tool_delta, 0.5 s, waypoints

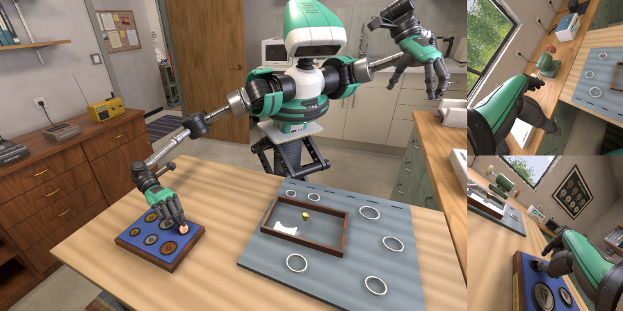R -197 501 503, 39 81 -43, 56 -58 -59, 6, tips 15 32 125, 16 61 125, 7 44 74, -10 40 66, -21 39 60. L 478 201 655, 0 100 0, -40 0 92, 96, tips 15 12 123, 21 -106 124, 4 -106 125, -13 -107 122, -28 -104 102. Base. Camera 564, -4 49 87, 100 8 0

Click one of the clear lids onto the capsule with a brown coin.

R489512478518498507499t500501499i500500500m500500500r500500500l500501499 L500499501 B500500501
